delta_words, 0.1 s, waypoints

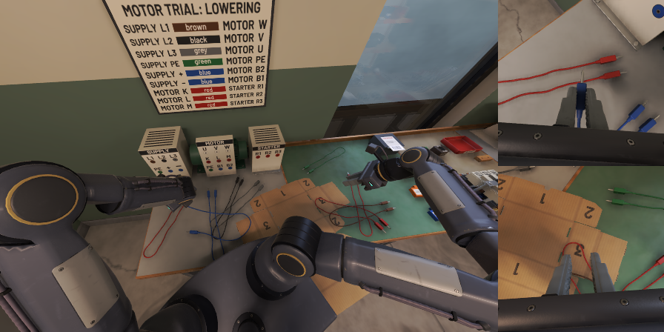R 389 545 359, -35 88 32, 68 0 73, 24. L -292 638 323, -39 87 29, 59 0 81, 11. Base. Head -31 52. Camera 749, 0 78 62, 100 0 0

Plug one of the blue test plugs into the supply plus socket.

R near 1 tipaway 0 L left 19 up 5 away 18 cw 10 close 11 B500500500 E502499
